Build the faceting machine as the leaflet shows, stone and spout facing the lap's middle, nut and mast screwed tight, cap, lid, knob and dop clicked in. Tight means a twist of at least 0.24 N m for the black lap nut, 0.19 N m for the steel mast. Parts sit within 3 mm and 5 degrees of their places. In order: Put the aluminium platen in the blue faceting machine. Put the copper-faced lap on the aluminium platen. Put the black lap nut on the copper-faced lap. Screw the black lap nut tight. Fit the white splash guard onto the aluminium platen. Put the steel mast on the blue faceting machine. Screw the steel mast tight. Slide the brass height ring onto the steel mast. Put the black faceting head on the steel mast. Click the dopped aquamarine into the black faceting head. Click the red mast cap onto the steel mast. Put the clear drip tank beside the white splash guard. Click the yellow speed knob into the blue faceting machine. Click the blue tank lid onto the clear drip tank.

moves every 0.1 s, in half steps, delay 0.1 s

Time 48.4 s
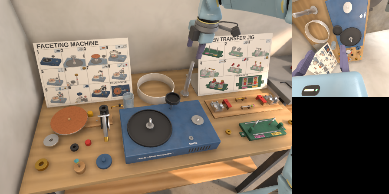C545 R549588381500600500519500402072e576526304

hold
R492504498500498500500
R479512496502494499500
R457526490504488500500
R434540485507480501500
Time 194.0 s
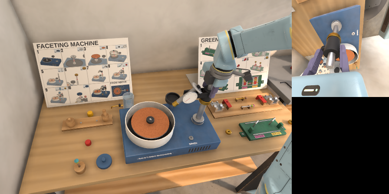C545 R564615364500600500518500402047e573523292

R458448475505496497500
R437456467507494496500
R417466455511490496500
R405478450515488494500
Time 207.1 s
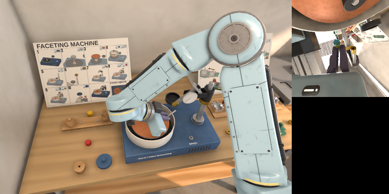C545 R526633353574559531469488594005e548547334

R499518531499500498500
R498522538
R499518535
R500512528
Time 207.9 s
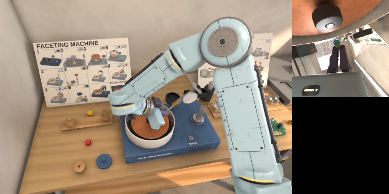C545 R527637363575559531469489594005e547551338

R508492502
hold
R510494501
hold
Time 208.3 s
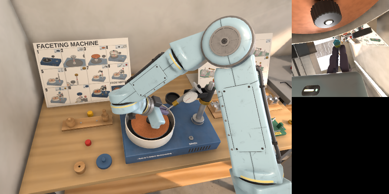C545 R526637363574559531469489594005e548550338

hold
hold
R507500501e505504504
R503504498e500508509
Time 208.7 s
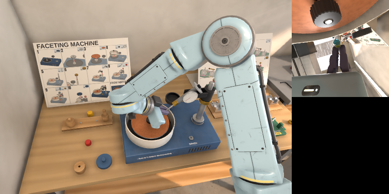C545 R527637363574559531469489594005e548551338

R497506495
R493504488
R494496478
R498486469
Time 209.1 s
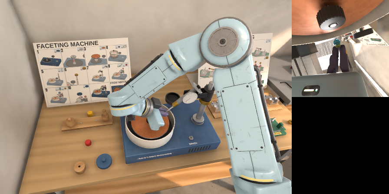C545 R526637360575559531469489594005e547551339

R503480464
R502478467
R501484474
R502490483
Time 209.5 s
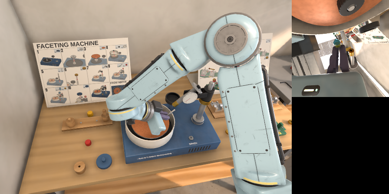C545 R526633354575559531469489594005e547547334

R501496490
R500498496
hold
R500498500
hold
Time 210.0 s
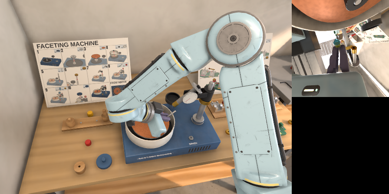C545 R526632352575559531469489594005e548546333

hold
hold
R499506510
R500512521e502514515
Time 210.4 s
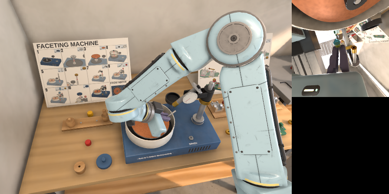C545 R526633353575559531469489594005e547546334

R500518532500498500500e501520522
R501522538
R500520537
R501516530
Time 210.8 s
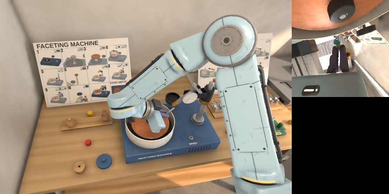C545 R526637360574559532468489594005e547551338

R501504518
R505498509
R506494503
R508494502
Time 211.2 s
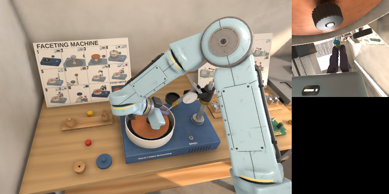C545 R527637363574559532468489594005e548551339

R508494502
R507494501
hold
hold
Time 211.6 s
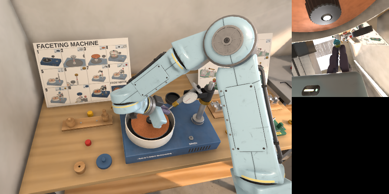C545 R528636363574559532468489594005e549550338

hold
R503500501
R505496502
R509492504
R511490503
R511490503
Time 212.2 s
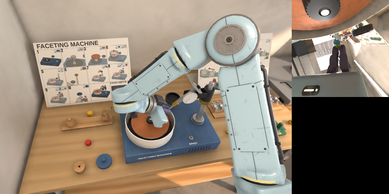C545 R529635363574559532468489594005e550548337

R511490503
R509492504
R511494503
hold
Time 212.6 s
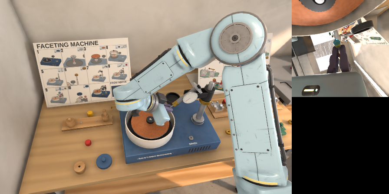C545 R530633364574560532468489594005e551547335

R511496503501502497500
hold
hold
R506504499
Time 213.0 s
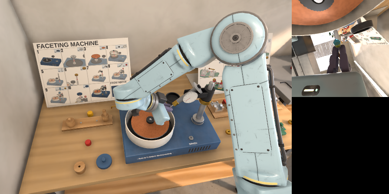C545 R530633364574560532468489594005e551547335

R502508499e495512512
R500508500
hold
R500504500
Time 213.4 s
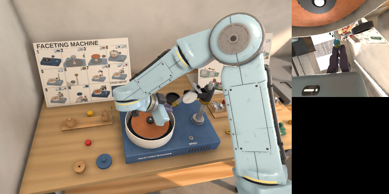C545 R530634364575559532469489594005e551548337

hold
hold
R500502500
R503502501500500500514
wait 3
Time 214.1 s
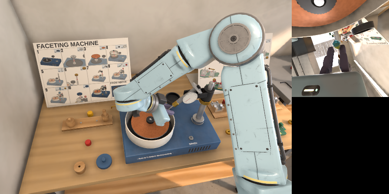C545 R530634364575559532469489594020e551548337

hold
R498498501
R497496502
R491492500
R482488496
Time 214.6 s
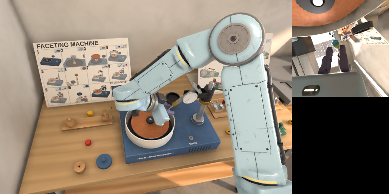C545 R529633364575559532469489594020e551548336

R468484493497498502500
R456482488492494502500
R442490482481486504500
R428502483469478506500e479514507
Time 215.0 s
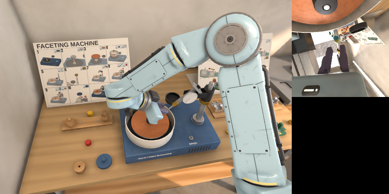C545 R520630361572562531464495593020e546547334

R419516484459470509500e481524520
R415526484454462512500e480530525
R411532481452456513500e478534526
R411534481452454513514e477538529
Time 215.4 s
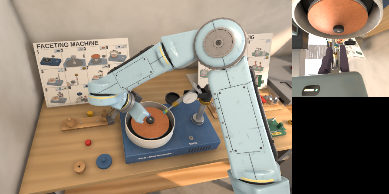C545 R501635358559577526440520577020e541553339

R411532481456452516500e477540529
R410532482457450517500e479542528
R410532482460448518500e476546527
R410534484465446520500e476550527
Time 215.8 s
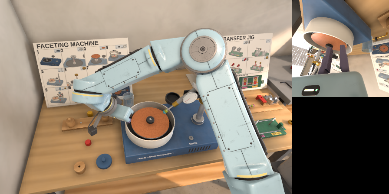C545 R482642354541590517414532540022e536563345

R410540484469444522500e475554528
R408550483470442524500e473562529
R410560484473444525500e470570528
R410570482475442525500e467580528
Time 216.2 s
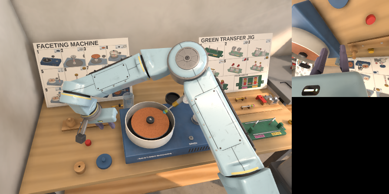C545 R462652350520598508402520494034e529576351

R418568485482448524500e469576522
R430562487487454521500e473570518
R451544491491468517500
R472526495494482510500
